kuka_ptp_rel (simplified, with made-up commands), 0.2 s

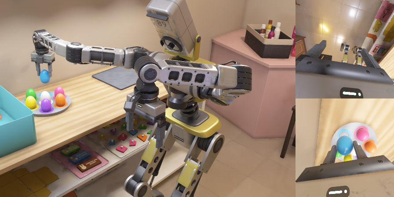R joints 96 38 88 55 85 91 52, 274 -712 142, 0 -1 -100, -57 82 0, 52. L joints 131 33 -117 71 -58 99 -148, 500 235 327, 0 0 -100, 0 -100 0, 110. Torso joints 324. Base. Camera 1112 796 882, -66 -60 -46, -69 72 5

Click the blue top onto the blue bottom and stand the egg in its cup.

R: GRIP(44.5)
SET_base({forward 11.2, left 0.0, turn_left 0.00})
